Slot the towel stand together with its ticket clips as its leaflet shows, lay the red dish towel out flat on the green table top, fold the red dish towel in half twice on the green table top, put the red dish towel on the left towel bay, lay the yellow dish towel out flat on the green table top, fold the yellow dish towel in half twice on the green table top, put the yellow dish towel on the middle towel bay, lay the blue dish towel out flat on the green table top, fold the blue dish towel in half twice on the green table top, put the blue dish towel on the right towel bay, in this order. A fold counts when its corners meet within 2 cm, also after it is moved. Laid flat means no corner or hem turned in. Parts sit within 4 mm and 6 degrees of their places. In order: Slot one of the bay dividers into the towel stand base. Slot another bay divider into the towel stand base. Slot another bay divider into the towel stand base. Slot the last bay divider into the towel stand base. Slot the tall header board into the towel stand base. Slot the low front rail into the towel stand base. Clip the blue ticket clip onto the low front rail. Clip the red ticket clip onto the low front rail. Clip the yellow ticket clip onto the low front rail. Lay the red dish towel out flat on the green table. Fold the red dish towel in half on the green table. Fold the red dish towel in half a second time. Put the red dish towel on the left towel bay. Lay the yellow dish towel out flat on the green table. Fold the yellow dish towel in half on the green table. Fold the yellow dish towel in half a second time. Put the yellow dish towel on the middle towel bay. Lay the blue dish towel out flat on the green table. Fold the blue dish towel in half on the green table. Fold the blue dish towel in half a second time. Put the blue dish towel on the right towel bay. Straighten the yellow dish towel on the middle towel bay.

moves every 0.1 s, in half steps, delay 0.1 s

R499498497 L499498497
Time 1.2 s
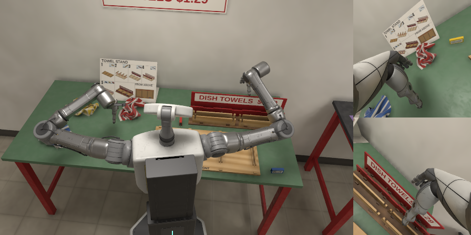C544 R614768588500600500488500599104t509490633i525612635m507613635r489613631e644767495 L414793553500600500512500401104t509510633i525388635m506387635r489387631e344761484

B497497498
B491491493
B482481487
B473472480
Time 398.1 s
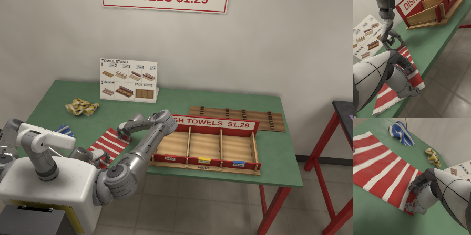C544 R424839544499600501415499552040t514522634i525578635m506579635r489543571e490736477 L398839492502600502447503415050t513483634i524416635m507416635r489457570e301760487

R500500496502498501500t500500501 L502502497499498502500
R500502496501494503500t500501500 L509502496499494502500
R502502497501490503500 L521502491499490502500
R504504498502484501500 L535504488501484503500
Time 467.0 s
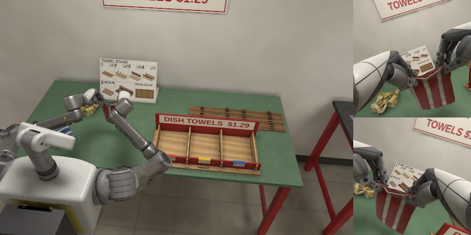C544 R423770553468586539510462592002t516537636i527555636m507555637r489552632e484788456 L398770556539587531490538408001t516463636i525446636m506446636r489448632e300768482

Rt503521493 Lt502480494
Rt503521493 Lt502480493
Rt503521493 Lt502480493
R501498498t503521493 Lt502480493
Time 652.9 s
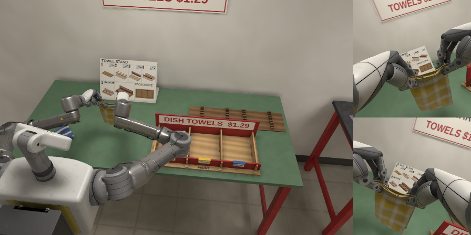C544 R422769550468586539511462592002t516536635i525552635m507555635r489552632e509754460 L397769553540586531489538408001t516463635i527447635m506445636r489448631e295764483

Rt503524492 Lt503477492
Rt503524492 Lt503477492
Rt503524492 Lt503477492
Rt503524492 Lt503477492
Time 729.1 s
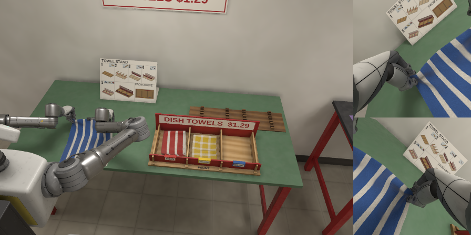C544 R398823564502599510501490599000t517541635i524554636m508553636r489551631e459746475 L338823571501599510480510403000t517460634i525448635m507450635r489453560e256758497

R503498523530500496500t504534484i496480491 L504500521531500495500t504468485e505540487
R503498518529500498500t504534484 L503500518528500495500t504468485
R503500515526500499500t504535484 L503500515525500496500t504468485
R503500511520500498500t504535484 L500498512520500498500t504468485
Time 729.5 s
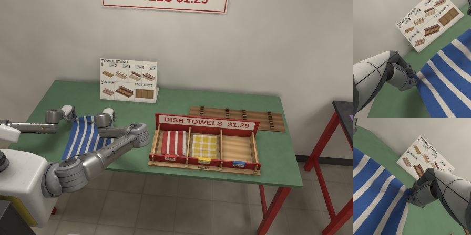C544 R399822570504595531501469595000t517541635i525554636m508552636r489551631e459755472 L339823576504595531480531407000t517460634i525448635m507450635r489453560e256765494

R500500507513500498500t504535484 L500498507513500498500t504468485
Rt504535484 Lt504468485
R500498500t504535483 L498498499503500499500t504468485
Rt504535483 Lt504468485
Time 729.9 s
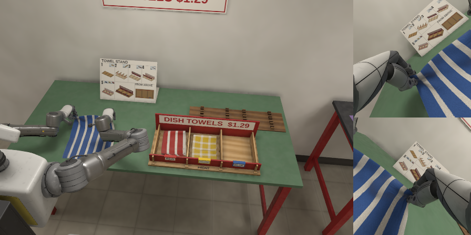C544 R399823572505592540500460592000t517541635i525554636m508552636r489551631e458759471 L339822579505592540481540410000t517460634i525448635m507450635r489453560e256769492

Rt504535484 L499498497t504468485
Rt504535484 Lt504468485
Rt504535484 Lt504468485
Rt504535483 Lt504468485
R499500497t504535483 L501500498t504468485
R501504498t504535483 L501504498t504468485
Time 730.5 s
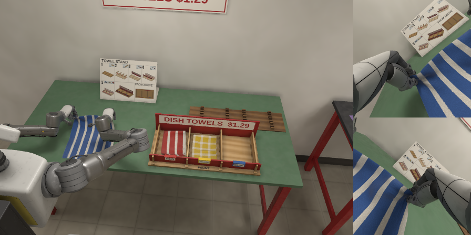C544 R399823572505591540500460592000t517541635i525554636m508552636r489551631e458759471 L339822579505591540481540411000t517460634i525448635m507450635r489453560e256769492

R501508498503500499500t504535484 L500508500t504468485
R499512497t504535484 L498514499503500499500t504468485
R499516497t504535484 L499518497t504468485
R499520497502500501500t504535484 L499520497t504468485
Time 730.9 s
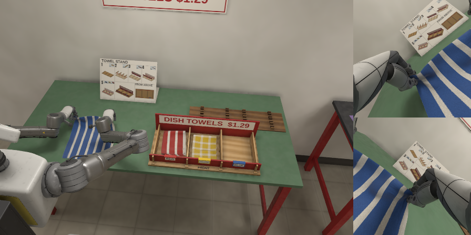C544 R399825572505591541500459591000t517541635i525554636m508553636r489551631e458761470 L339825579505591541481541411000t517460634i525448635m507450635r489453560e257771491

R499520495t504535484 L499518495t504468485
R499516490500498500500t504535483 L499516490t504468485
R500514488497500501500t504535483 L498514487497500501500t504468485e504502500
R499514486496500500500t504535484 L499514486496500500500t504468485
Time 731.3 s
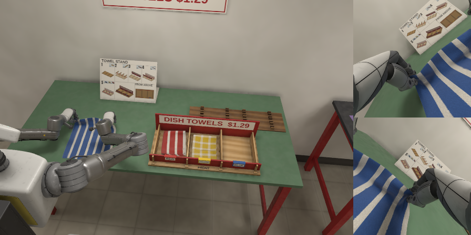C544 R399829571505591541500459591000t517541635i525554636m508552636r489551631e457765469 L339829578505591541481541411000t517460634i525448635m507450635r489453560e257774490

R497512485495500501500t504535484 L499512486495500501500t504468485
R498512483495500501500t504535484e498496503 L497512485493500500500t504468485
R498510483493500500500t504535484e496494507 L497510485492500502500t504468485
R497508485490500501500t504535484 L498510483490500501500t504468485
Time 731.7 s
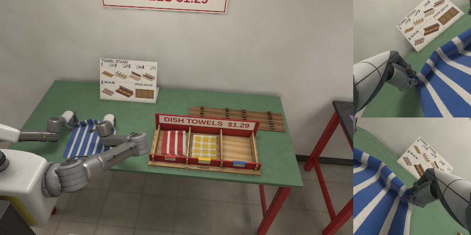C544 R399833568504593537500463593000t517541635i525554636m508553636r489551631e458765468 L339833575504593537481537409000t517460634i525448635m507450635r489453560e257774490

R497508485487500502500t504535484 L497508485490500501500t504468485
R496506486488500500500t504535484 L496506486489500503500t504468485
R497504489491500499500t504535484 L497504489490500501500t504468485
R500500493495500501500t504535484 L500500493493500500500t504468485
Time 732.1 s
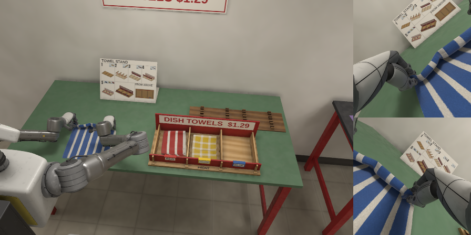C544 R398835565504595530500470596000t517541635i525554636m508553636r489551631e458763469 L339835572503596529481529406000t517460634i525448635m507450635r489453560e257773490

R500498496497500501500t504535484 Lt504468485
Rt504535484 L499498497t504468485
Rt504535484 Lt504468485
Rt504535484 Lt504468485
Rt504535484 Lt504468485
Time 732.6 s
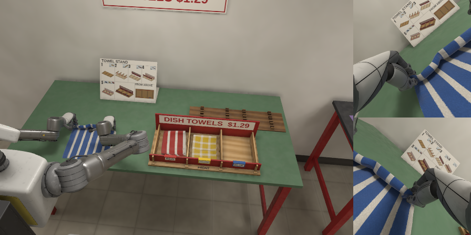C544 R398835565503596528500472596000t517541635i525554636m508553636r489551631e458762470 L338835572503596527481527406000t517460634i525448635m507450635r489453560e256772491

R498500499497500501500t504535484 L501498498497500501500t504468485
R500500500495500501500t504535484 L500498500495500501500t504468485
R500500500490500501500t504535484 L500500500490500501500t504468485
R500502500483500502500t504535484 L500502500485498503500t504468485
R499502502477500503500t504535484 L499502502480498502500t504468485
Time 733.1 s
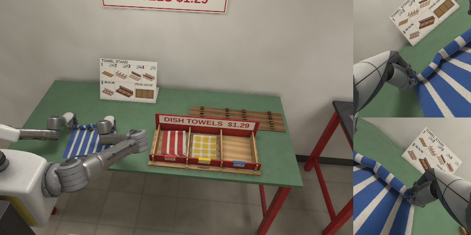C544 R398836565503597524501476597000t517541635i525554636m508553636r489551631e458761471 L339836572503597523480523405000t517460634i525448635m507450635r489453560e257770492

R501504503477500503500t504535484 L499504502477498503500t504468485e522468522
R501504503477502503500t504535484 L499506502476498502500t504468485
R502506501476502502500t504535484e473464531 L501506503475498504500t504468485
R502506501476502502500t504535484 L501508503477498503500t504468485
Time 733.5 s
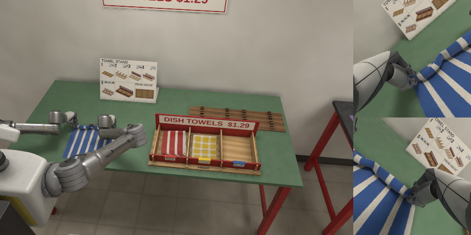C544 R398837565500600507501493600000t517541635i525554636m508553636r489551631e455755475 L338837572501600507482507402000t517460634i525448635m507449635r489453560e260764496

R501504503480502502500t504535484 L500510500480498502500t504468485
R502504501483502502500t504535484 L498510499485498503500t504468485
R500504500488500500500t504535484 L498508499489500503500t504468485
Rt504535484 Lt504468485
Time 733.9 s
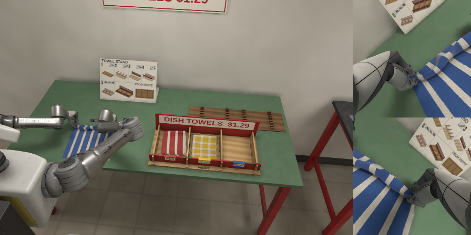C544 R399838565499600492503508600000t517541635i525554636m508553636r489551631e450748480 L339837572500600493483493402000t517459634i525448635m507449635r489453560e265760499

Rt504535484 L497508498t504469485
Rt504535484 Lt504469485
Rt504535484 Lt504469485
Rt504535484 Lt504469485
R501502498503502499500t504535484 L498506496502500501500t504469485
R501500498507500500500t504535484 L497506498507500500500t504469485
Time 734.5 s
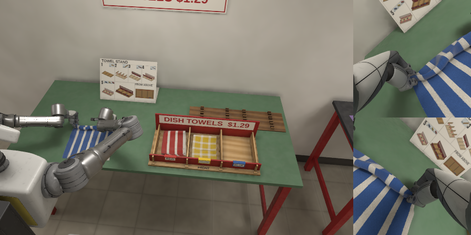C544 R399838565499600490502510599000t517541635i525554636m508553636r489551631e449748480 L339837572499600490483490402000t517459634i525448635m507449635r489453560e266760499

R501496498514500499500t504535484 L497504498514500499500t504469485
R502494501521500496500t504535484 L497500498522500499500t504469485
R503492502525498496500t504535484 L497498501526500499500t504468486
R500488504530498496500t504535484 L498494503527502497500t504468486
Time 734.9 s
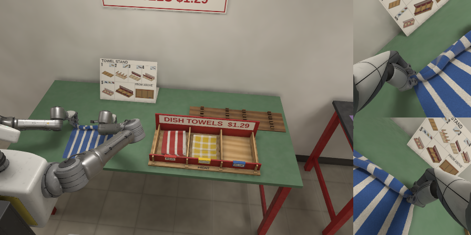C544 R399837566501600501503499600000t517541635i525554636m508553636r489551631e452751478 L338837573500600502483502401000t517459634i525448635m507449635r489453560e263762498

R501490505527500497500t504535484 L500494504527502497500t504468485
R502492508524500498500t504535484e503530486 L500494507525502496500t504468485e495526485
R504492514523500497500t504535484 L503494511523502497500t504468485
R503494515522500499500t504535484 L502496513521500496500t504468485
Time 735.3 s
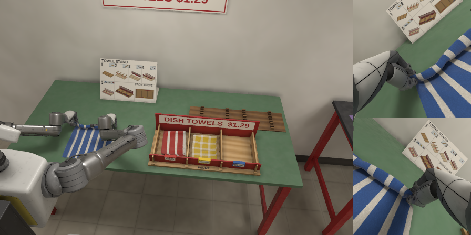C544 R399836569503598520502480598000t517541635i525554636m508553636r489551631e455757474 L338836576501598520482520404000t517459634i525448635m507449635r489453560e260768494

R504496514519500499500t504535483 L502496513518500497500t504468485
R504496514517500498500t504535483 L500496512517500498500t504468485
R503498515513500498500t504535483 L501496514513500498500t504468485
R502498517508500498500t504535483 L501500514508500498500t504468485
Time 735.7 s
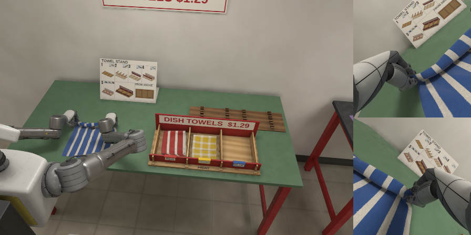C544 R400835573504595532501468595000t517541635i525554635m508553636r489551631e455763472 L339835579503595532482532407000t517459634i525448635m507449635r489453560e261772492

R503500515505500499500t504535483 L502500513505500499500t504468485
R503500515504500500500t504535483 L502500513504500500500t504468485
R504498514504500500500t504535483 L502498513504500500500t504468485
R502496513t504535483 L500498512t504468485
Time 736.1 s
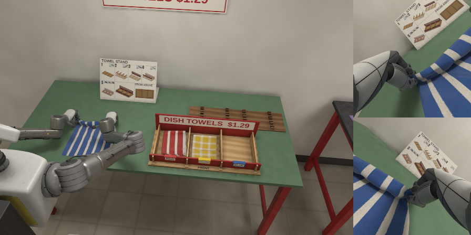C544 R401835577505593535501465594000t517541635i525553635m508553636r489551631e453765472 L339836583503593535483535408000t517459634i525448635m507449635r489453560e263774492

R499498509t504535483 L500498507503500499500t504468485e511498504
R501498505503500499500t504535483 L500498504t504468485
Rt504535483 Lt504468485
Rt504535483 Lt504468485
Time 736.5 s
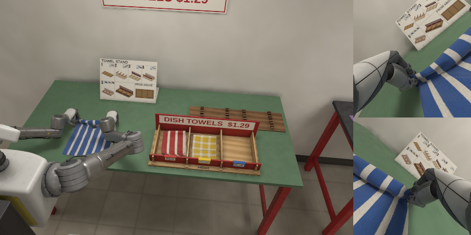C544 R401835579505593537501463593000t517541635i525553635m508553636r489551631e451766472 L339836585503593537483537409000t517460634i525448635m507449635r489453560e264774492

Rt504535483 Lt504468485
Rt504535483 Lt504468485
Rt504535483 Lt504468485
Rt504535483 Lt504468485
Rt504535483 Lt504468485
Rt504535483 Lt504468485
Rt504535483 Lt504468485
Rt504535483 Lt504468485
R500498500499500502500t504535483 L500498500t504468485
R500500500497500501500t504535483 L500500500498500499500t504468485
R500502500495498501500t504535483 L500502500496500500500t504468485
R498504499493498500500t504535483 L500502500493500500500t504468485
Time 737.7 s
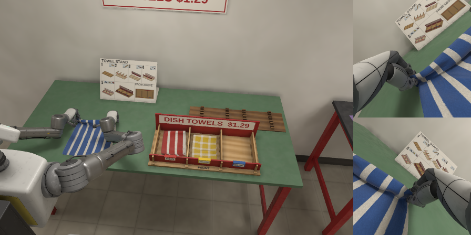C544 R402835579504593536501464593000t517541635i525553635m508553636r489551631e451766472 L340836585504593536483536408000t517460634i525448635m507449635r489453560e264774492

R500504500493500500500t504535483 L500502500491500499500t504468485
R500504500487500502500t504535483e487480518 L499502502487502502500t504468485
R500502500483500502500t504535483 L499502502483502502500t504468485
R502500501480500502500t504535483 L501500503480500502500t504468485
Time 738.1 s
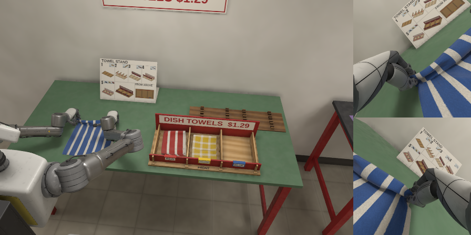C544 R401837579503596529501471596000t517541635i525554635m508553636r489551631e450763474 L340837585504595530482530406000t517459634i525448635m507449635r489453560e265772494

R501500503477500503500t504535484 L501500503476498505500t504468485
R501500503473500503500t504535484 L501502503475498504500t504468485
R499500502473500503500t504535484 L500502504475500504500t504468485
R502500501476502502500t504535484e459458532 L498500503475500504500t504468485e541464521
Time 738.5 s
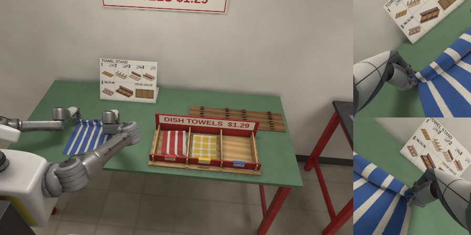C544 R402838580501599516501484599000t517541635i525554636m508553636r489551631e447755479 L340838586502599515482515403000t517459634i525447635m507449635r489453560e269765498

R502500501477502503500t504535484 L499500502476498505500t504468485
R500498500480502502500t504535484 L502500501482498503500t504469485
R499500497487502502500t504535484 L501500498487498502500t504469485
R499500497494502499500t504535484 Lt504469485
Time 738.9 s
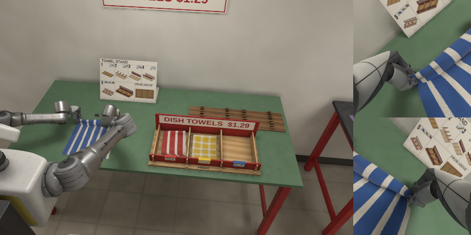C544 R402839580499600496502504600000t517541635i525554636m508553636r489551631e440747485 L340839586500600496483496402000t517459634i526447635m507449635r489453560e276759501

Rt504534484 L499498497t504469485
Rt504534484 Lt504469485
R500498496500500500500t504534484 Lt504469485
Rt504535484 Lt504469485
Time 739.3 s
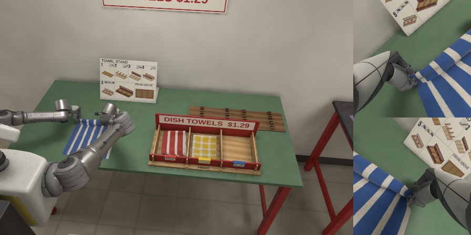C544 R402839580499600493503507600000t517541635i525554636m508553636r489551631e439747485 L340839586499600493483493402000t517459634i526447635m507449635r489453560e277758502

Rt504535484 L499500497t504469485
R499502497t504534484 L499502497t504469485
R499504497t504534484 L499502497t504469485
R500504496t504534484 L499504497t504469485
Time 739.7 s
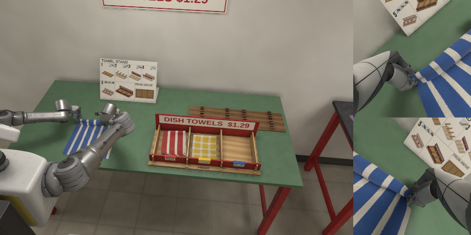C544 R402839580499600493503507600000t517541635i525554636m508553636r489551631e439747485 L340839586499600494483494402000t517459634i525447635m507449635r489453560e277758502

R500504496t504535484 Lt504469485
Rt504535484 Lt504469485
Rt504534484 Lt504469485
Rt504534484 Lt504468485
Rt504534484 Lt504468485
Rt504535484 Lt504468485
Rt504534484 Lt504469485
R499504497t503527488i497487494m498494496r499505501 Lt502475489i497511495m499509493r500501501
R501504498t499502497i500508501m500515501r499519502 L500502500t498500498i501487502m501487500r500502505
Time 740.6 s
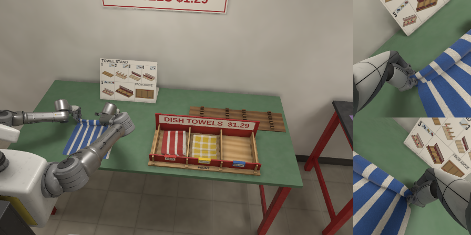C544 R402839580499600494503507600000t517541635i525554636m508553636r489551631e438747485 L340839586499600494483494402000t517459634i526447635m507449635r489453560e278759502

R502502501t495474500i502532501m500535501r500538502 L499502502t495526501i502468502m501469502r500503508
R503500502t495467500i502539500m500537501r500537499 L499500502t494535501i500465501m501459501r500500507
R503500502t494466500i499533499m498530499 L498500503t495532501i500463499m500467500r500501506
R505504503t497484499i496526496m497522497 L500502504t498514499i496470496m500477498r500501504
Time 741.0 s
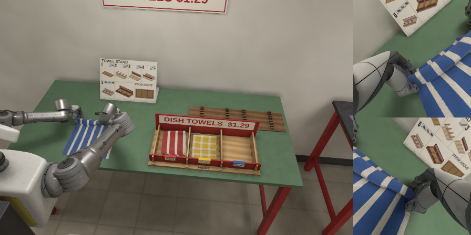C544 R402838580499600494503506600051t513517635i527584637m508584636r488589633e438747486 L340838587500600494483494402049t513484635i527421637m507417636r489455568e278758502

R504502505t499495499i495516496m497516497 L500502504i496478495m500486498
R502500504 L500500504
R502498504i500501500 L500498504i501502501
R503496502i502492502m500501500 L501498503i502510503m500498500
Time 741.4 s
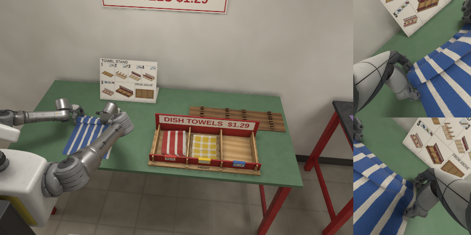C544 R403839582499600493503507600079t512508634i522604632m505602633r488594631e437748486 L340839588499600494483494402078t512492634i523395632m507400633r489457571e279759502

R503496502t500503501i503491503m501501502r500499500 L501498503i502511503m500500501
R502496504t501508500i502491502m502497502r500498500 L500496504i501507502m500502502
R502496504t501513500i500491501m502494502 L500496504i501504501m500503502
R504498505t501517498i500490500m501493501 L500498504i501503501m500504501
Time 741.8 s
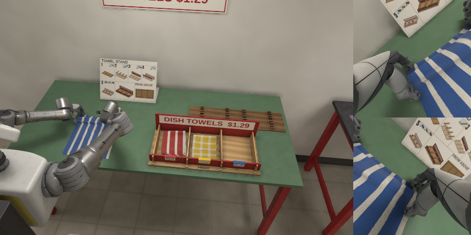C544 R404838583499600493503507600069t512513634i525594635m506601634r488593631e436748486 L340838590499600494483494402072t512492634i525406635m507401635r489457571e281758502

R504498505t499493500i500501500m500493501r500502500 L500498504i500501500m500503501
R505498503m500495500 L500498504m500502500
R503498502m500496500 L500498504i500499500m500502500
R503498502 L500498504m500501500
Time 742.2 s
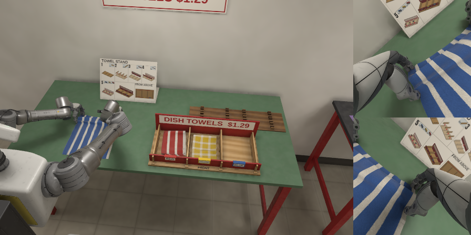C544 R405838585499600493503507600066t512511634i525592635m507593635r488594631e434748487 L340838592499600494483494402069t512492634i526407635m507406635r489457571e283758502

R502498504 L500498504
R502498504 L498498503
R503496502m500501501 L499498502
R502496501m500502501 L501498503
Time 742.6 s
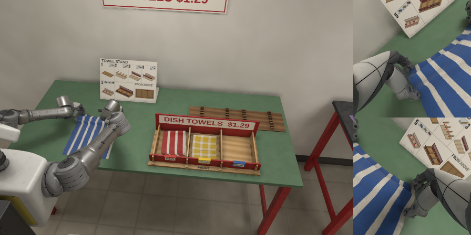C544 R406838587499600493503507600068t512508634i525593635m507591635r488594631e432749487 L340838593499600494483494402069t512492634i526407636m507407635r489457571e285758502

R501498503 L501498503
R501498503m499502500 L499498502
R500498500 L499498502
R500498500m500503500 L499498502
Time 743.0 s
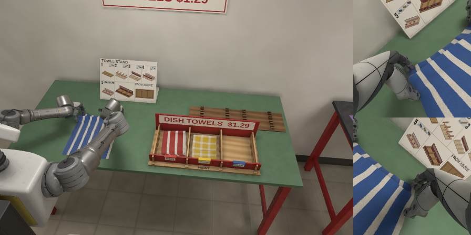C544 R406838588499600493503507600069t512508634i525593635m506592636r488594631e431749488 L341838595499600494483494402069t512492634i526407636m507407635r489457571e287758502

R500498500m500502500 L500498500m500499500
R498498499 L501498498
Rm500502500 L501498498
hold
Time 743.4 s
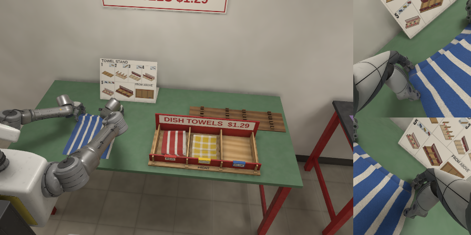C544 R406838589499600493503507600069t512508634i525593635m506594635r488594631e429750488 L341838596499600494483494402069t512492634i526407636m507407635r489457571e289759502

hold
Li499500499m500499500
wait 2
Rm501500500 L497498494
Li501500501m500499501
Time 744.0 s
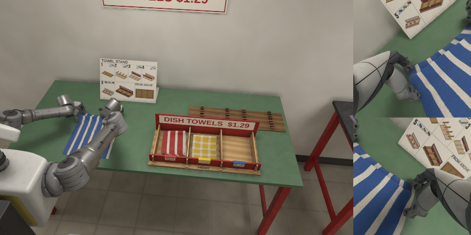C544 R406838589499600493503507600070t512508634i525593635m506594635r488594631e429750488 L341838596499600494483494402069t512492634i525407635m507407635r489457571e290759502

hold
hold
L499498495
R499500495
R499502495 L499500495
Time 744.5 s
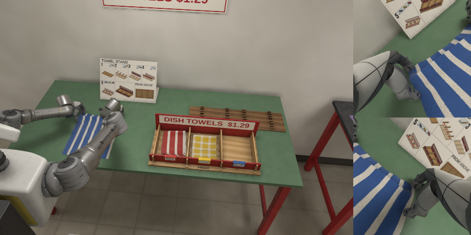C544 R406838589499600493503507600070t512508634i525593635m507594635r488594631e429750488 L341838596499600494483494402069t512492634i526407636m507406636r489457571e289759502

R499504495 L499502495m499499500
hold
Rm499501501
L498502496
R500502493i500501500
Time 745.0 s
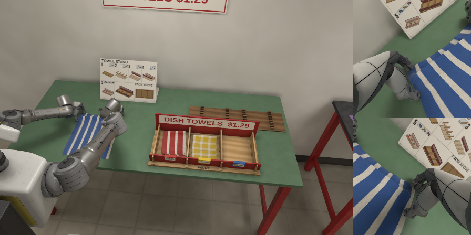C544 R406839590499600494503506600069t512508634i525593635m506593635r488594631e428751488 L341838596499600494483494402069t512492634i526407636m506406635r489457571e289759502

Lm500500499
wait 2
Rt500498500i500503500m500504501r500502500 Lt500502500i499497499m500498500
R504502493t499495500i500508500m500508501r500505500 L498502496t499506500i499492500m500495501
R506502494t499492500i500512500m500513501r500509500 L498504499t499509500i499488499m500491501
R507504495t498490500i500512500m500518500r500510500 L497504501t498510500i500485499m500487501
